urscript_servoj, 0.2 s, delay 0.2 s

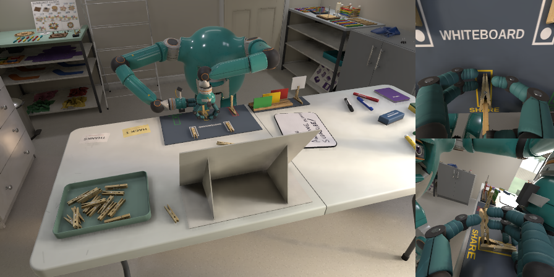R joints 106 72 -98 108 16 52 120, 407 -22 808, -32 95 -2, 88 31 37, 8, tips 0 -14 130, 12 11 131, -12 11 131. L joints 128 44 -88 101 -83 79 9, 485 0 746, 1 -1 -100, 27 -96 1, 20, tips 0 20 129, 12 -18 130, -12 -18 131. Torso joints 280. Base. Camera 1675 150 1451, -82 -10 -57, -10 99 -3
servoj([1.8490, 1.2638, -1.7150, 1.8920, 0.2706, 0.9127, 2.0874]) # right
rq_move(239) # right
set_thumb([0.000, -0.014, 0.130]) # right
set_index([0.012, 0.011, 0.131]) # right
set_middle([-0.012, 0.011, 0.131]) # right
servoj([2.2425, 0.7624, -1.5353, 1.7554, -1.4468, 1.3763, 0.1614]) # left
rq_move(214) # left
set_thumb([0.000, 0.020, 0.129]) # left
set_index([0.012, -0.018, 0.130]) # left
set_middle([-0.012, -0.018, 0.131]) # left
set_torso([0.280])
set_base([0.000, 0.000, 0.0000])

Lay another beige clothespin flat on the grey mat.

servoj([1.8590, 1.2544, -1.7247, 1.8792, 0.2787, 0.9191, 2.1291]) # right
rq_move(255) # right
set_thumb([0.000, 0.004, 0.118]) # right
set_index([0.012, -0.005, 0.121]) # right
set_middle([-0.012, -0.005, 0.121]) # right
servoj([2.2792, 0.7837, -1.5014, 1.7196, -1.3969, 1.4281, 0.1125]) # left
rq_move(208) # left
set_thumb([0.000, 0.021, 0.129]) # left
set_index([0.012, -0.020, 0.130]) # left
set_middle([-0.012, -0.019, 0.131]) # left
